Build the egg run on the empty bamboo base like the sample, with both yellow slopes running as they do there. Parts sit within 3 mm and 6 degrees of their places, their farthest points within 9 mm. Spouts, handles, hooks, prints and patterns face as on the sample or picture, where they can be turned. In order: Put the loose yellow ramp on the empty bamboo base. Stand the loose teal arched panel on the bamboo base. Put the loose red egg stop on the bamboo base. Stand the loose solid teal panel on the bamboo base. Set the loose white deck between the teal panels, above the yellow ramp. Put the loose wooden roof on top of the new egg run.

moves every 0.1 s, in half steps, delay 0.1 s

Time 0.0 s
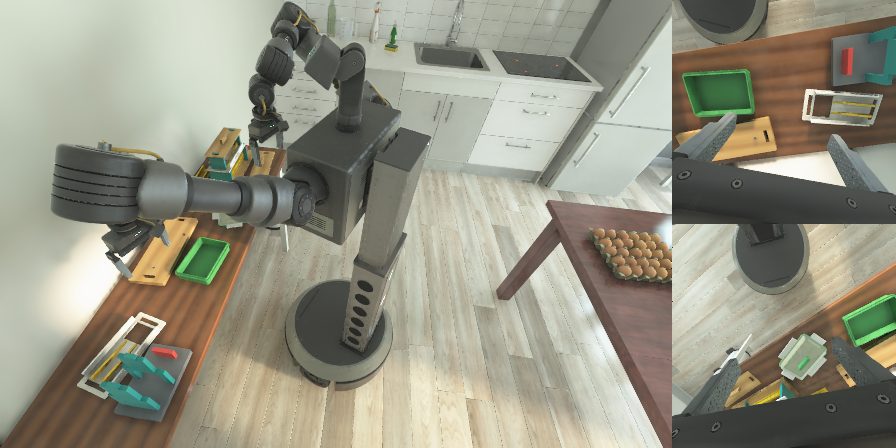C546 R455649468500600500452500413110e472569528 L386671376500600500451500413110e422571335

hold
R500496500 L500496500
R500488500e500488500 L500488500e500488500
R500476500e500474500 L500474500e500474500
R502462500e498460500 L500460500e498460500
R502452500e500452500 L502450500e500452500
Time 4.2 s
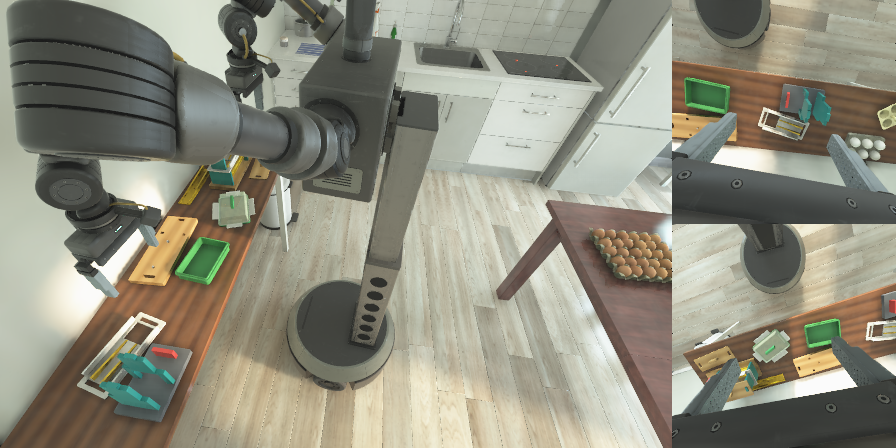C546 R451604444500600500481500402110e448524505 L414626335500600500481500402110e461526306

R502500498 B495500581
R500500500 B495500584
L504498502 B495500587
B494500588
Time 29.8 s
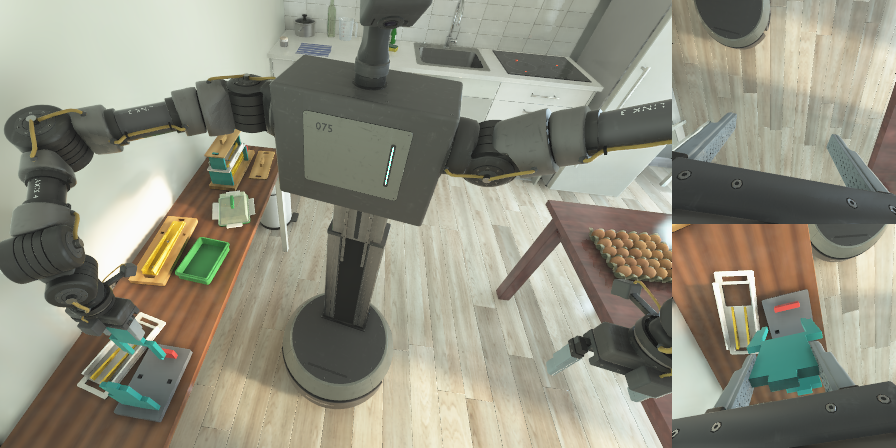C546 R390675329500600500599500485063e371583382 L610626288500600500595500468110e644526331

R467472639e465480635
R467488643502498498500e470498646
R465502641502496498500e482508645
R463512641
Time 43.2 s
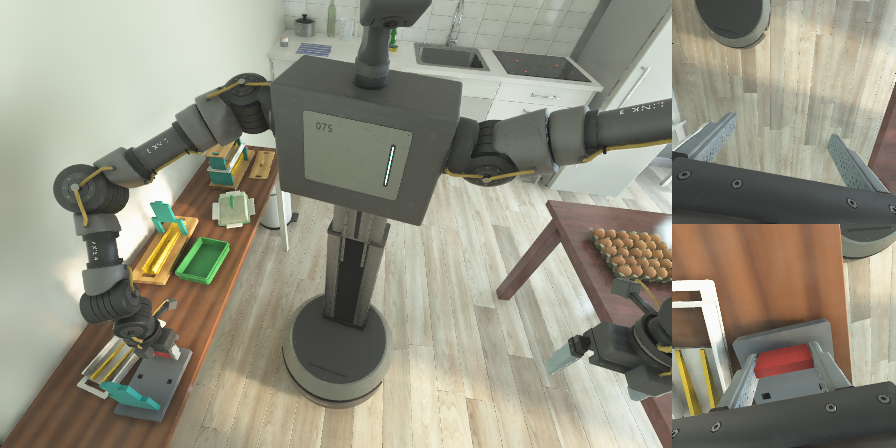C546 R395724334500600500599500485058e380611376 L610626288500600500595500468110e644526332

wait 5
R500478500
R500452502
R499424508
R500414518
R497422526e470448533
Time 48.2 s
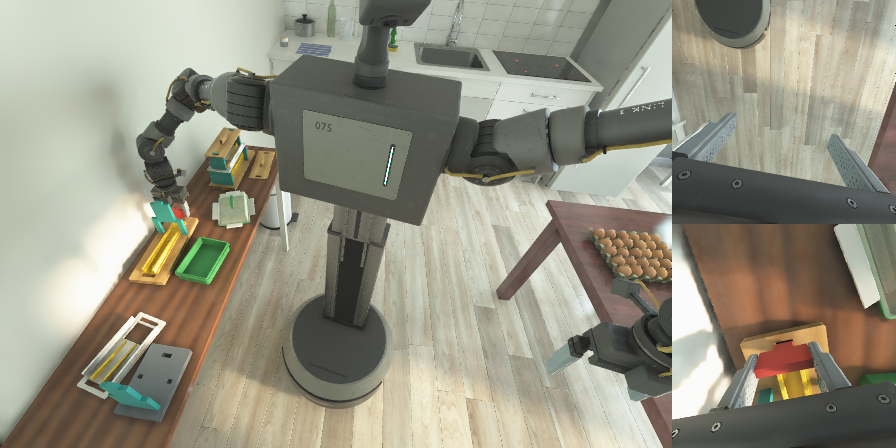C546 R361719466500600500600500492058e400606489 L609626288500600500595500468110e644526331

hold
hold
hold
R498504500e508510503
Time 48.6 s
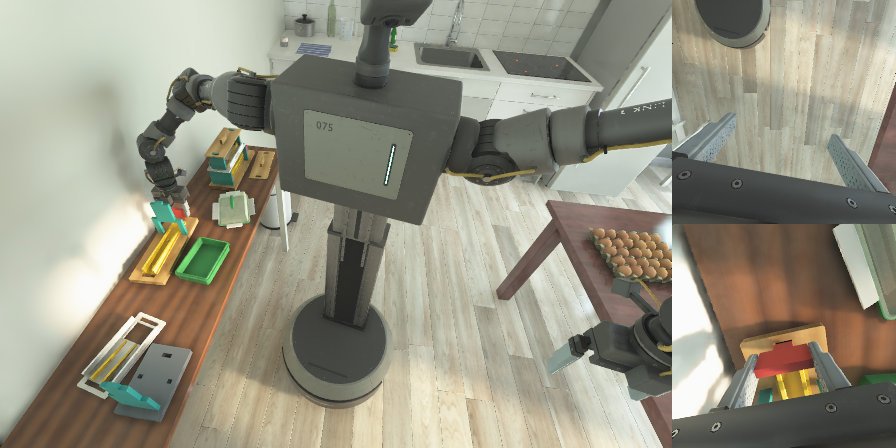C546 R362718466500600500600500492058e400606489 L610626288500600500595500468110e644526331

R500506500e508518501
R502510500e510520501
R500510500e508518499
R502514502e508518499
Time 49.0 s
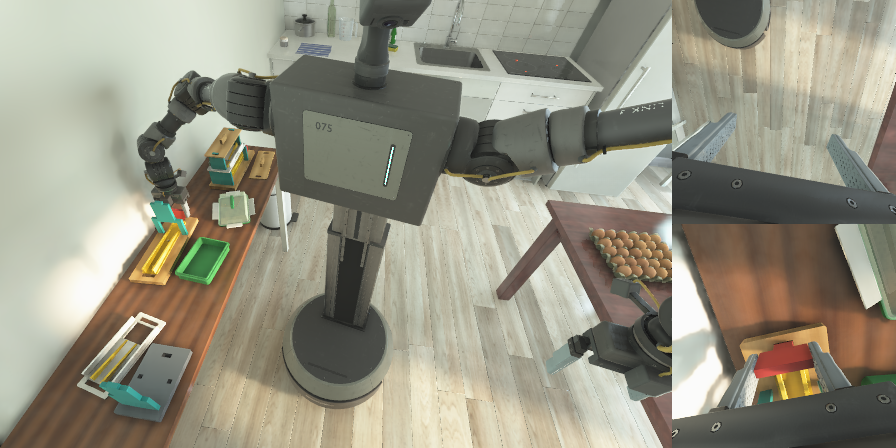C546 R361719466499600500600500492058e401608490 L610626288500600500595500468110e644526332

R500512500e504516496
hold
R500506500
hold
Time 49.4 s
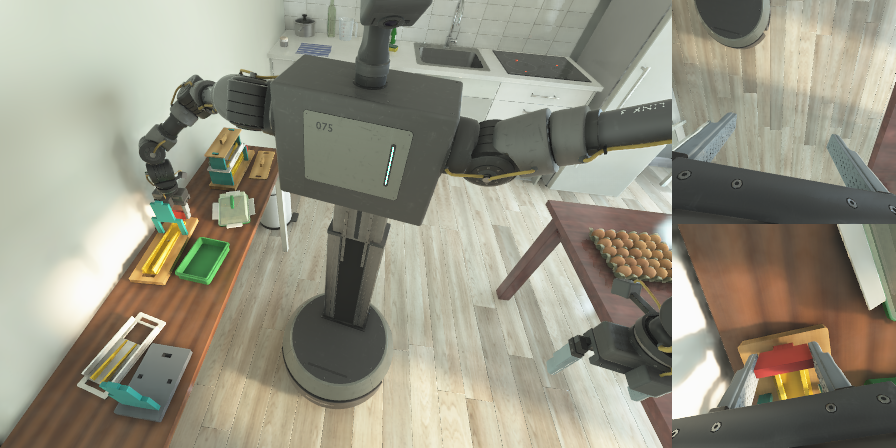C546 R362721466499600500600501492058e402611489 L610626288500600500595500468110e644526331

hold
R500510500
R502516500e506518497
R502520500e510526497
R502520500e511528495
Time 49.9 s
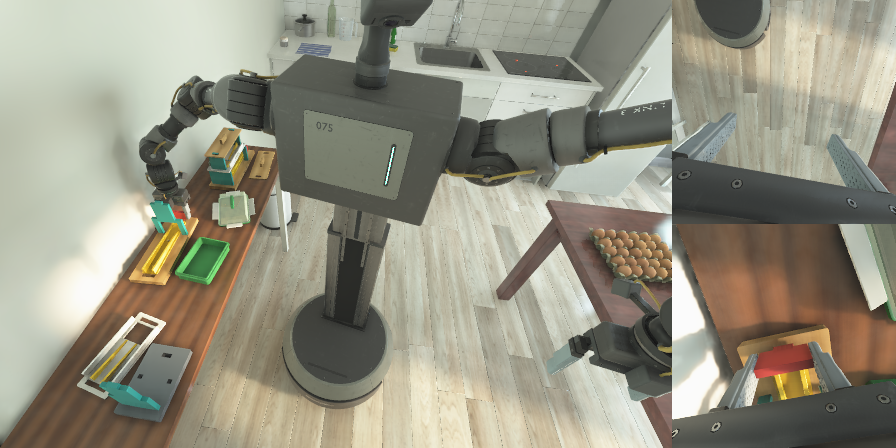C546 R362722466499600500600501492058e402612489 L610626288500600500595500468110e644526331

R500520500e509526495
R500520500e507524493
hold
hold
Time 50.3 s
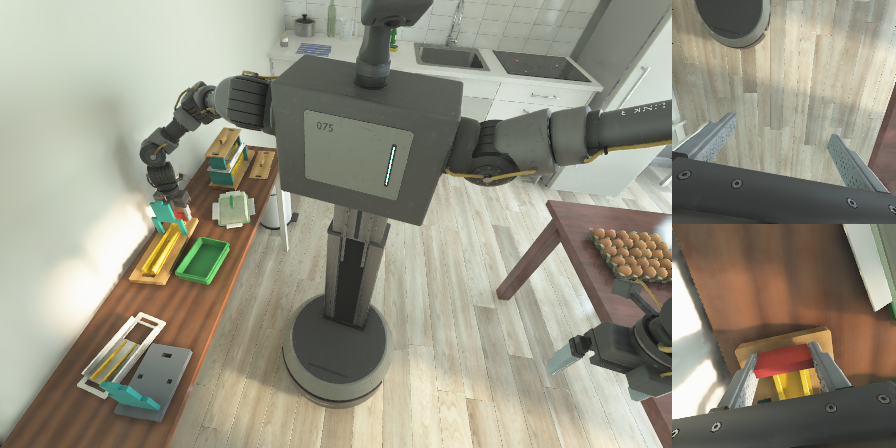C546 R362723466499600500600501492058e404616489 L610626288500600500595500468110e644526331

R502510500
R500504500e512508505
R500502500e512512503
Re508508501
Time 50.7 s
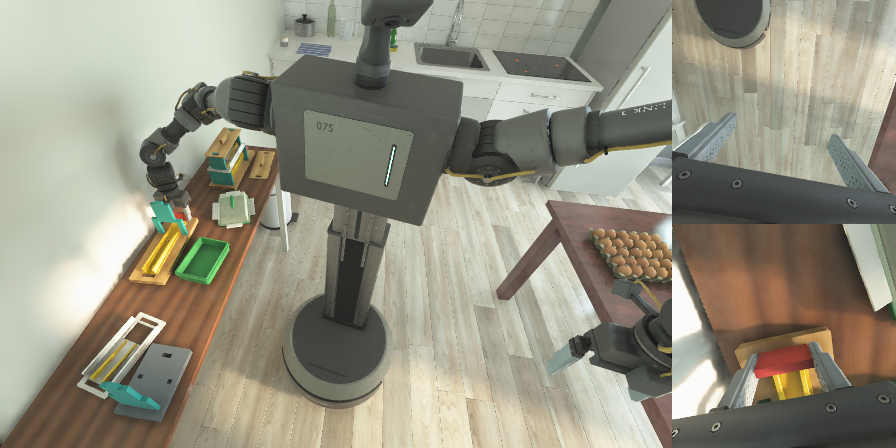C546 R362723466499600500600501492058e404616489 L610626288500600500595500468110e644526331

hold
hold
hold
R500502500498500500518
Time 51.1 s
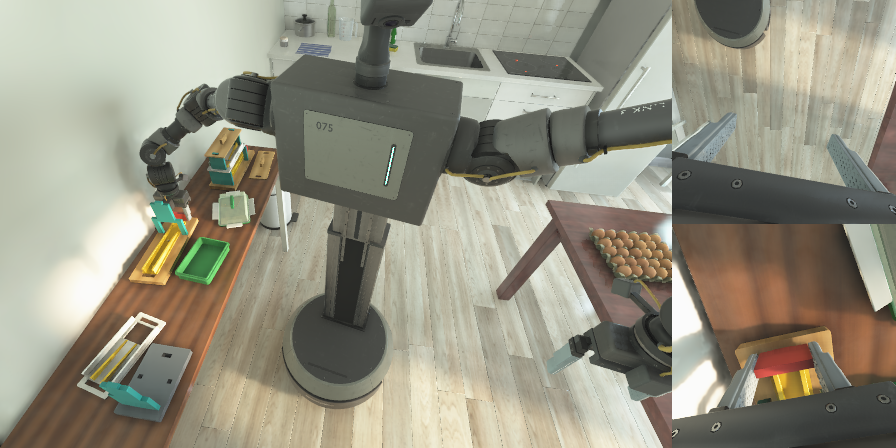C546 R362723466499600500600501492058e405617489 L610626288500600500595500468110e644526331

hold
hold
R500500500
hold
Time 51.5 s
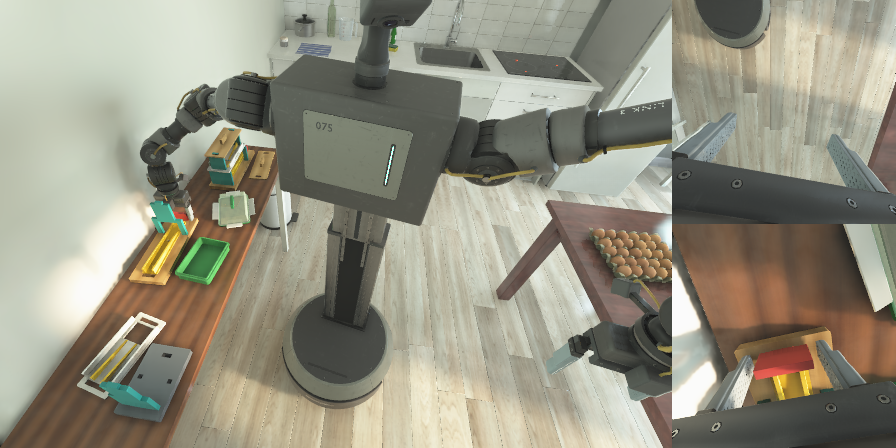C546 R362724466499600499600500492076e405617489 L610626288500600500595500468110e644526331

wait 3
R500490500502500500500
R500476500502500498500
R500456500
R500438500
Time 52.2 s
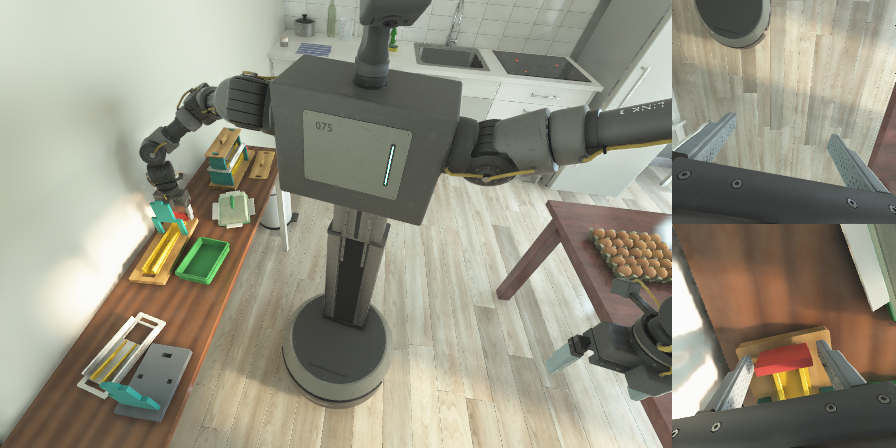C546 R362722466500600500600500492076e405616490 L610626288500600500595500468110e644526331

R500408496
R501380490
R504362480
R508362465500500500504e490402517
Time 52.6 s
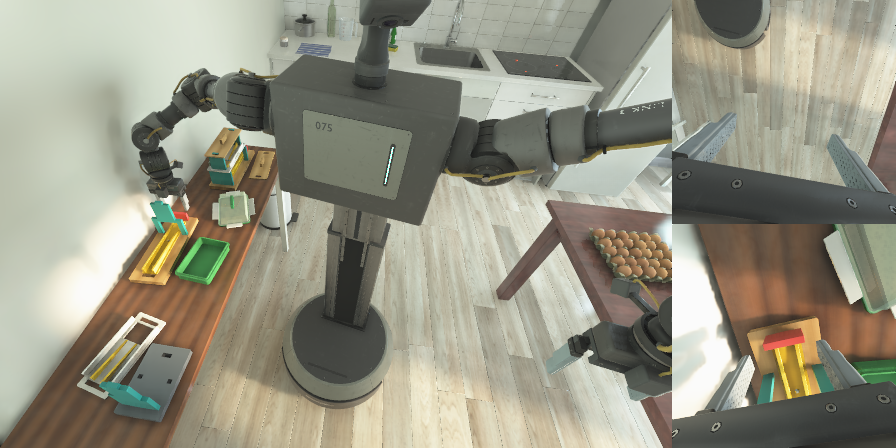C546 R362706466500600500600500492076e405605494 L609626288500600500595500468110e644526331

R513374437e472396499
R516394411500502500500e454398479
R520428386e438428457
R524458368e424454438
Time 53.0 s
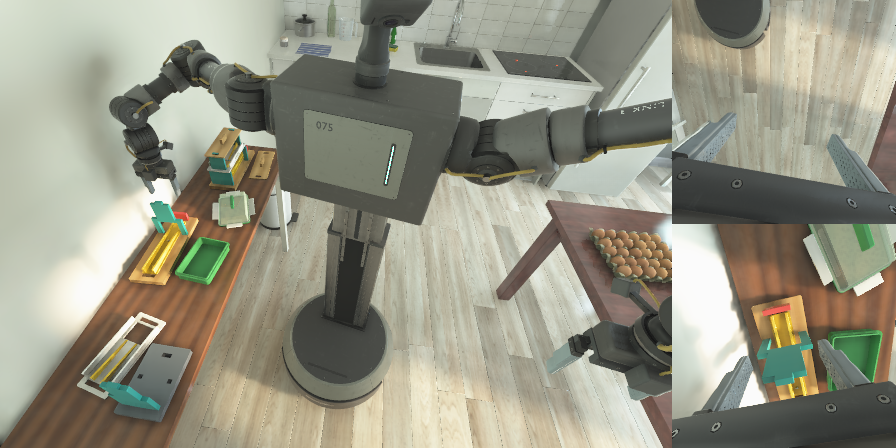C546 R364682456499600500600501492080e401586495 L610626288500600500595500468110e644526331

R526486356498502498500e412476418
R525500358
R526496356
R525486358500502500500
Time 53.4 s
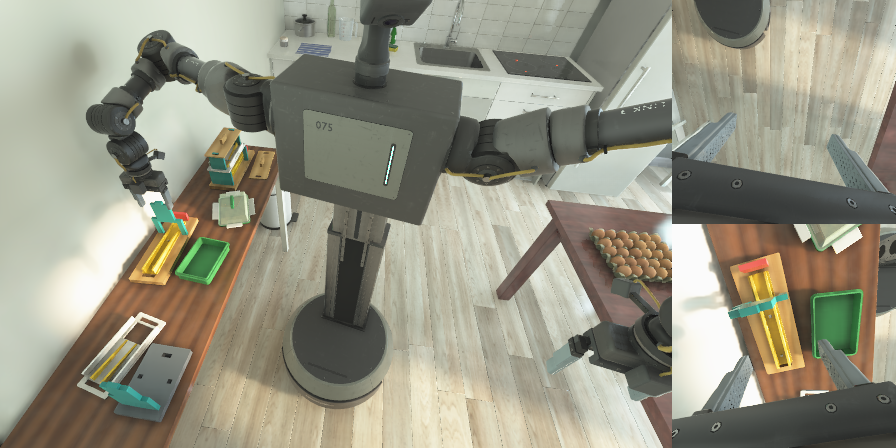C546 R368677430500600500600500490080e386580481 L610626288500600500595500468110e644526331

R523476358
R523474358500504500500
R523476358
R523484360
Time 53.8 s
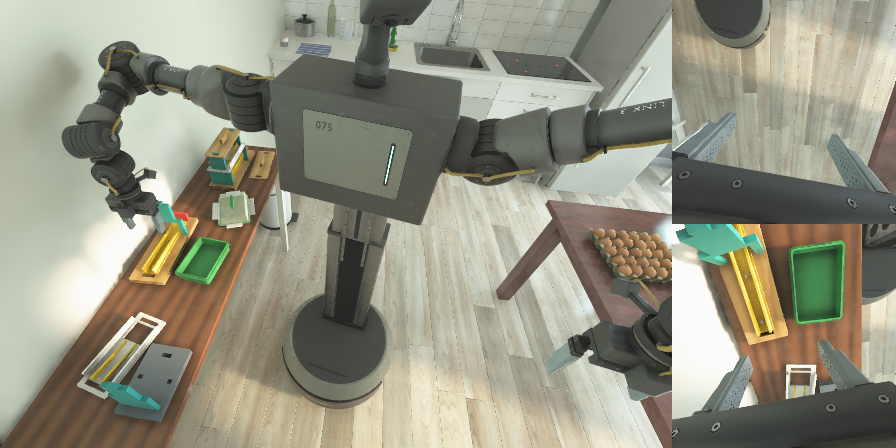C546 R373673403500600500599500489080e372581458 L610626288500600500595500468110e644526331

R523490358
R525496358498502500500e474502352 Le500500502
R525500358
R526502356500502500500
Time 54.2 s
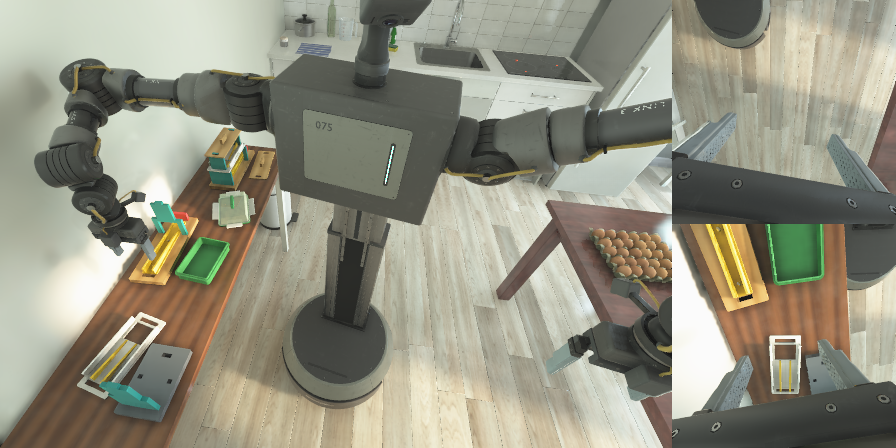C546 R377671376500600500599500488080e364583431 L609626288500600500595500468110e644526331

R526506356
R526510356500502500500e520494351 Le500500500
R525512358e529490356
R524512356e539492357
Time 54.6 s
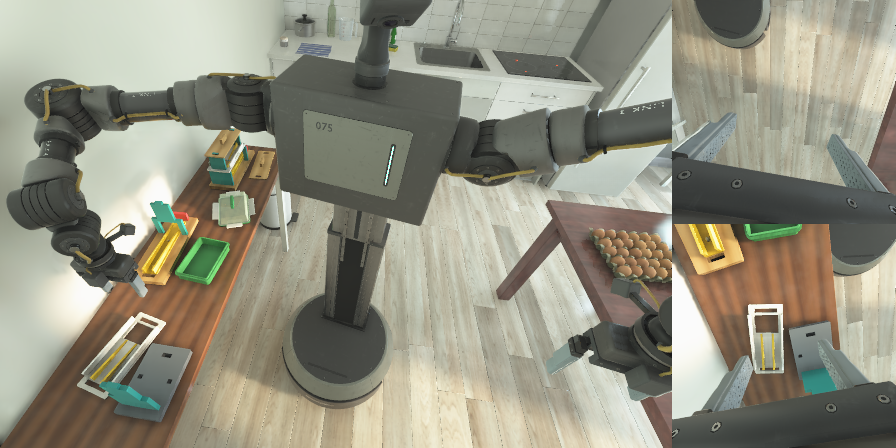C546 R382672349500600501599500487080e365582403 L610626288500600500595500468110e644526331

R525516358e551502363
R525520362
R524526368498502500500
R521532380
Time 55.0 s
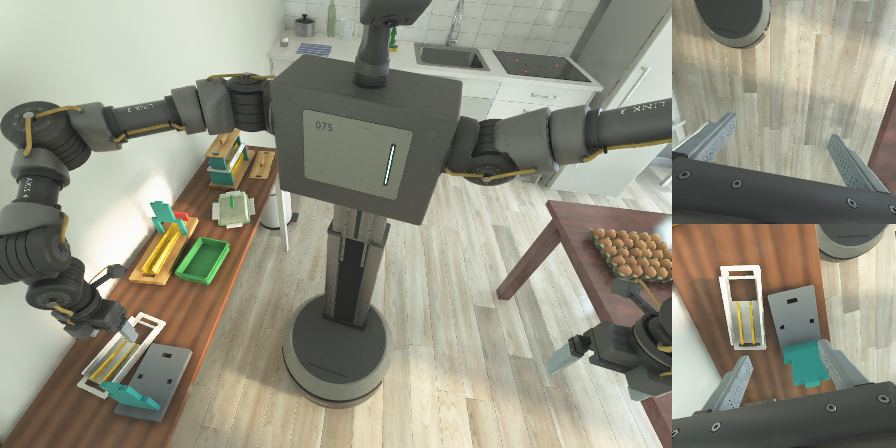C546 R386675322500600501599500486080e374582376 L610625288500600500595500468110e644525331

R516534409
R510532445
R502522478
hold
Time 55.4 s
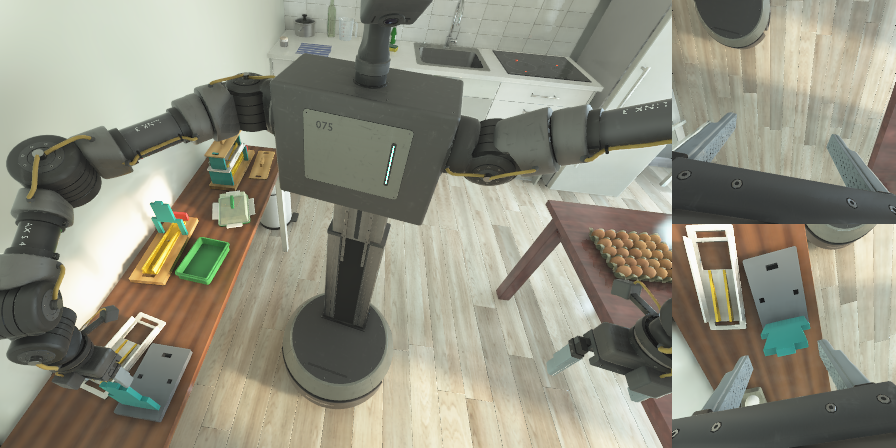C546 R390681304501600500599500485080e386587359 L610626288500600500595500468110e644525331

R498502502
hold
hold
R500516500
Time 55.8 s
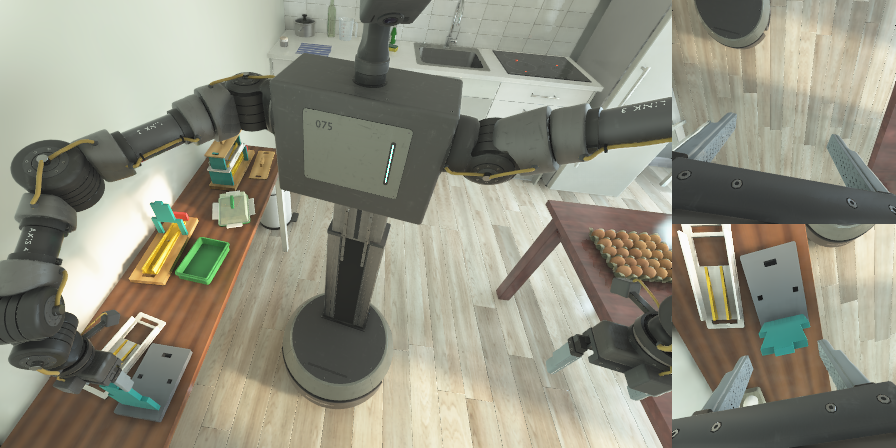C546 R390683303500600500599500485080e386588358 L609625288500600500595500468110e644525331

R500536500
R500558502
R500566502
R500558500
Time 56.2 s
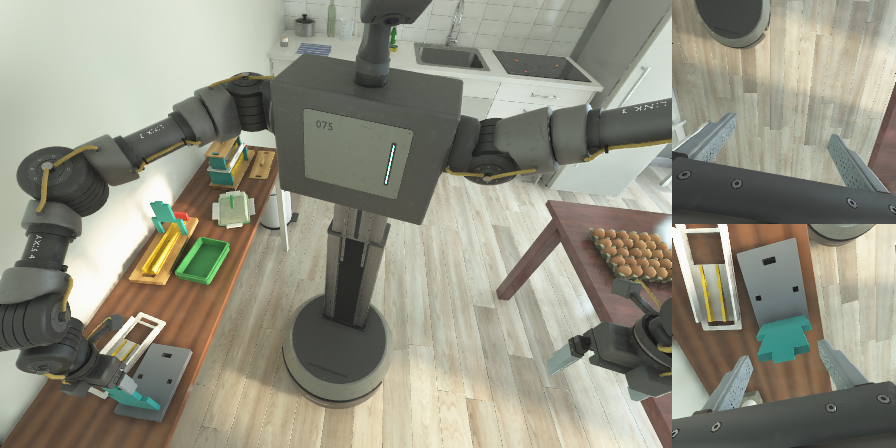C546 R390688303500600500599500485080e388592357 L610626288500600500595500468110e644525331

R500542500500500502460
R500522500500500502460
R500510500500500502460
R500502500500500500460
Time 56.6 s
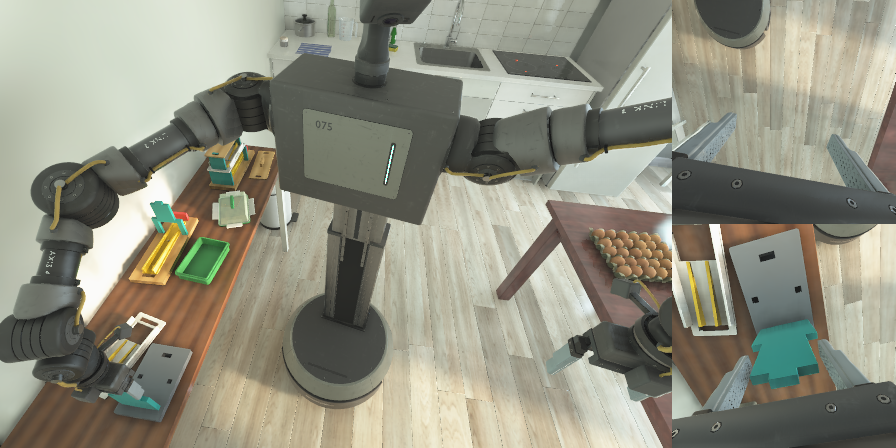C546 R390697303500600500599500485075e390597356 L610626288500600500595500468110e644525331

R500502500500500500460
R500502500500500500490
R500502500500500500490
R500502500500500500490
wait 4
R500478502e489480507
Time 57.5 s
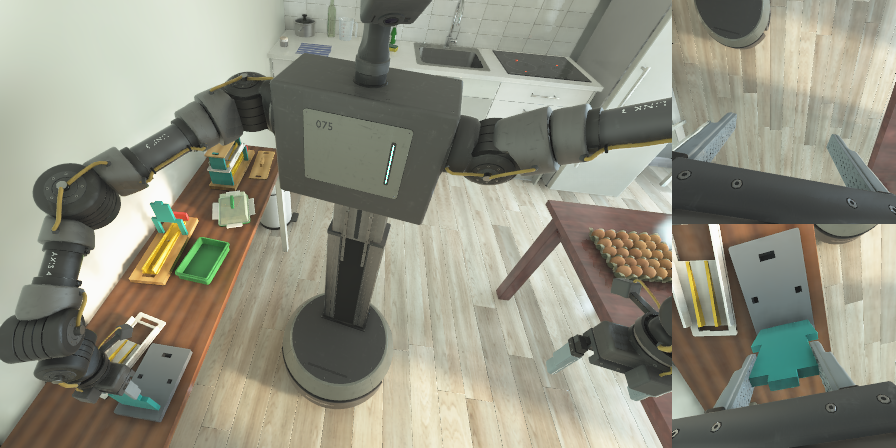C546 R390697303500600500599500485063e390598356 L610626288500600500595500468110e644525331

R500452502e483462510
R495422508e474442519
R494408515
R491418525
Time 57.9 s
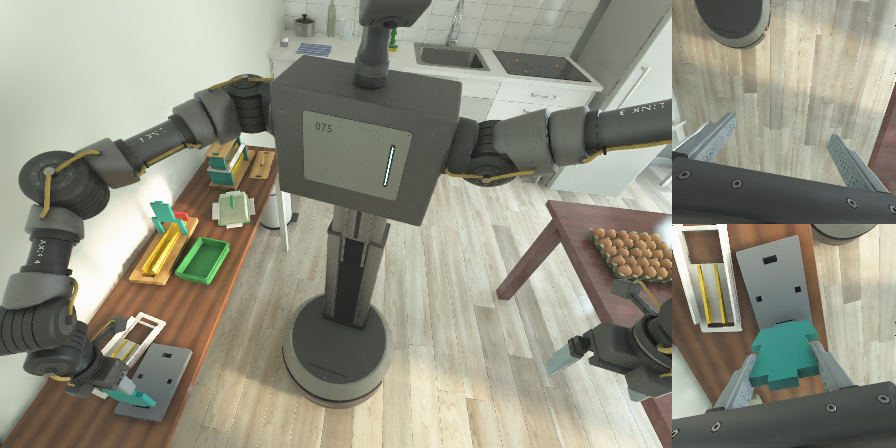C546 R389688304499600500599500485063e388592357 L609626288500600500595500468110e644526332

R491440527
R492470519
R497488508
hold
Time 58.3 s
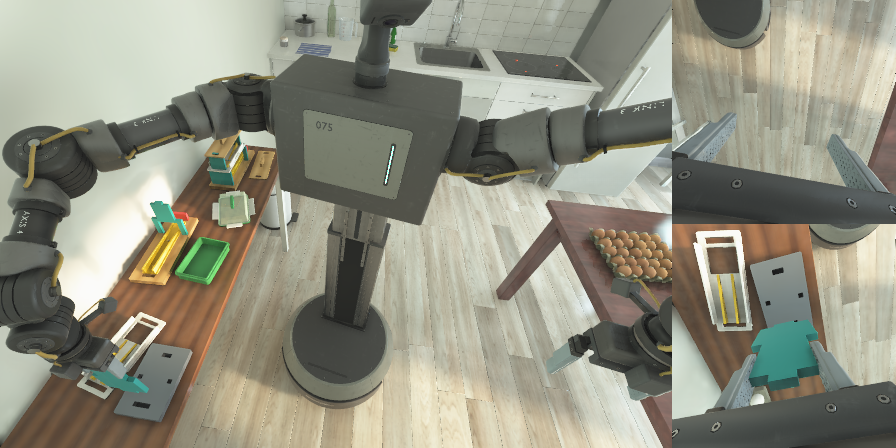C546 R388678308500600500599500485063e382584363 L610626288500600500595500468110e644526331

hold
hold
R494488515
R486478537
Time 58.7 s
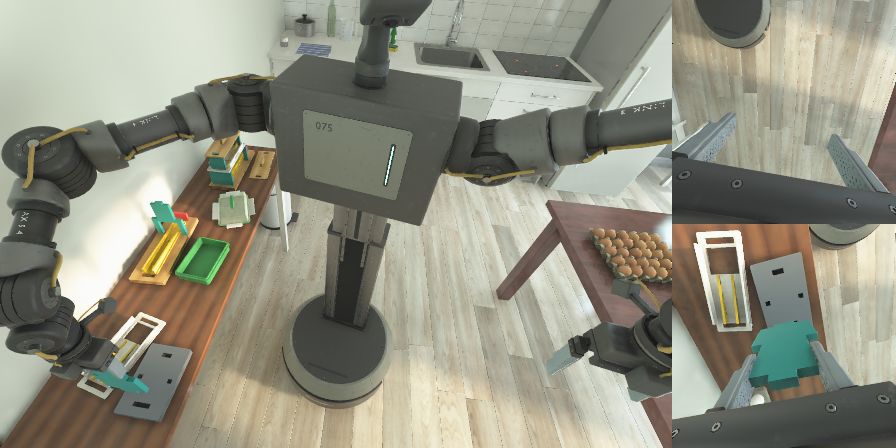C546 R388678308500600500599500485063e382584363 L610626288500600500595500468110e644526331

R472462569498498500500
R464454595e444460593 Le500502500
R457452618500496498500e442450612
R456456628
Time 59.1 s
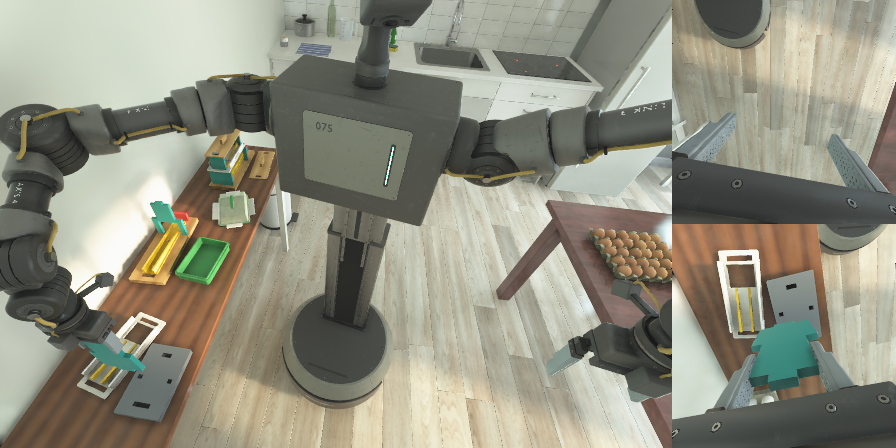C546 R383671321499600499599501486063e375580375 L609626288500600500595500468110e644526331

R455470634502496498500
R455486634502496500500
R455500634502496500500
R455510636500496500500
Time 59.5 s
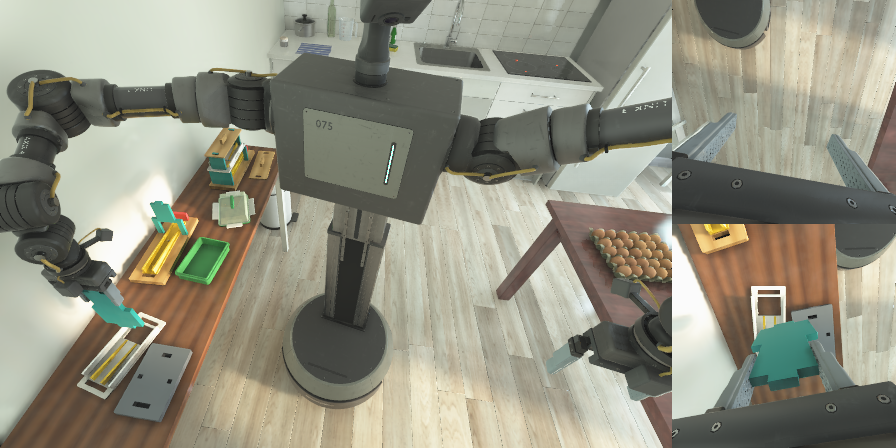C546 R374666346500600500599500489063e366576399 L610626288500600500595500468110e644525331

R455518636
R455522634500498500500
R456524632502498500500
R456530630502498500500
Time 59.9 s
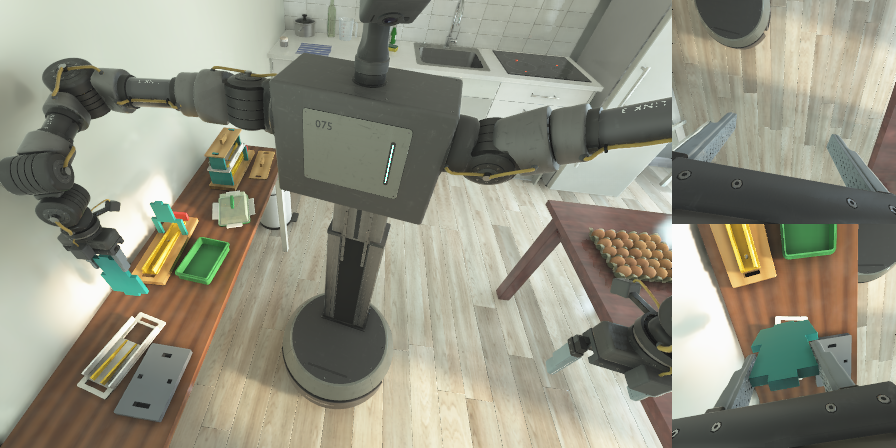C546 R366670371500600499600500491063e364579425 L609625288500600500595500468110e644525331

R459548624e522524611
R460564612e522522591
R471580587e515516552
R480580554e504508515
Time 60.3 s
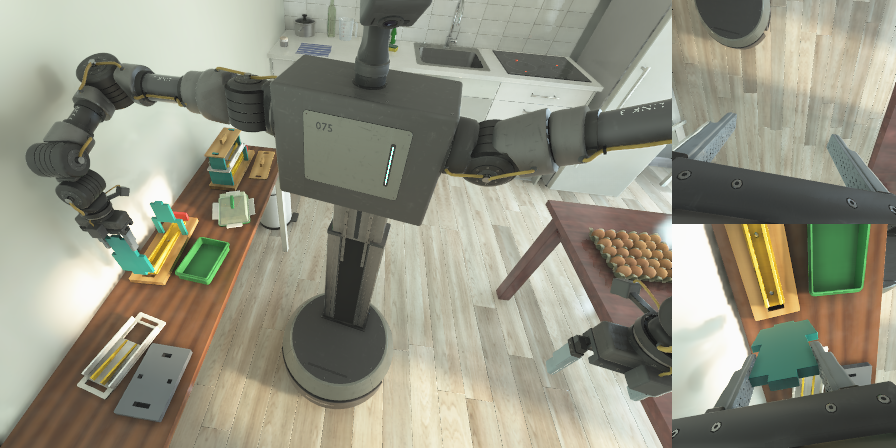C546 R358680394500600500600500492063e367583446 L610626288500600500595500468110e644526331

R491568525
R495546508
R500522500
hold
